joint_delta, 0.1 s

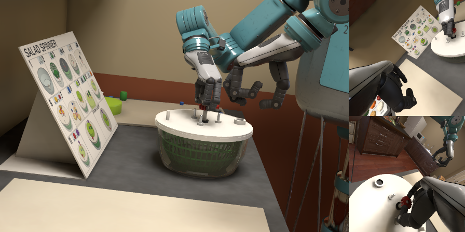R joints 20 35 -15 109 65 -85 -38, 411 -211 142, 0 0 -100, 39 92 0, 12, tips 17 27 106, 18 64 108, 7 44 66. L joints 79 22 -79 71 82 -55 -9, 571 46 222, 0 0 -100, -57 82 0, 10, tips 18 -29 107, 18 -65 108, 7 -44 74. Torso joints 474. Base. Camera 1218 541 402, -67 -70 -25, -74 66 11

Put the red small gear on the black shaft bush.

R495499498494497508493498t500502499i501496498m500500499 L500500500500500500500499t500500500i500500500m500500500 B500500500
